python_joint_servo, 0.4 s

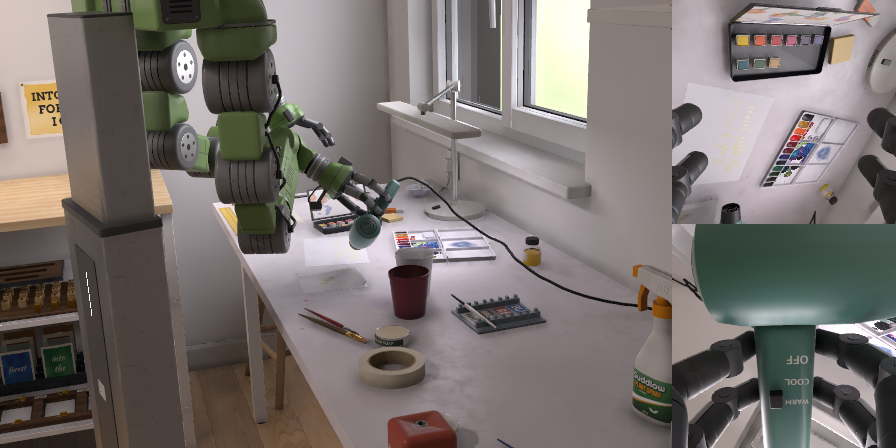R joints -54 1 26 89 67 138 69, 478 -9 153, 63 -54 -56, 27 82 -50, 29, tips 18 -21 146, 18 24 146, -18 23 146, -18 -22 146. L joints 37 -3 62 70 149 151 -89, 517 381 208, 43 -27 -86, 89 -3 45, 109, tips 19 63 147, 18 -62 147, -18 -63 146, -18 63 147. Torso joints 652. Base. Camera -527 -1574 649, 48 84 -27, 86 -51 -5
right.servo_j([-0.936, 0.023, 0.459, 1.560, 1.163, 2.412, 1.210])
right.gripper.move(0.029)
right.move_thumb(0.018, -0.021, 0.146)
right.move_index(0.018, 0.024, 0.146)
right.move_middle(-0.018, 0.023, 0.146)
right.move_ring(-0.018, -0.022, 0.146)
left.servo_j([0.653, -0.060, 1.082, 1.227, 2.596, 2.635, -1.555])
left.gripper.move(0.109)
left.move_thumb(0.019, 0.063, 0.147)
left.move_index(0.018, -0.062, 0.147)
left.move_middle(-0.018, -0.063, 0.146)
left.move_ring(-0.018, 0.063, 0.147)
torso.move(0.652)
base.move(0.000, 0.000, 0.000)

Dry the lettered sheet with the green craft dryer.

right.servo_j([-0.940, 0.055, 0.448, 1.530, 1.169, 2.408, 1.222])
right.gripper.move(0.014)
right.move_thumb(0.018, 0.012, 0.129)
right.move_index(0.018, -0.024, 0.117)
right.move_middle(-0.018, -0.023, 0.117)
right.move_ring(-0.018, 0.023, 0.119)
left.move_thumb(0.019, 0.063, 0.146)
left.move_index(0.018, -0.063, 0.147)
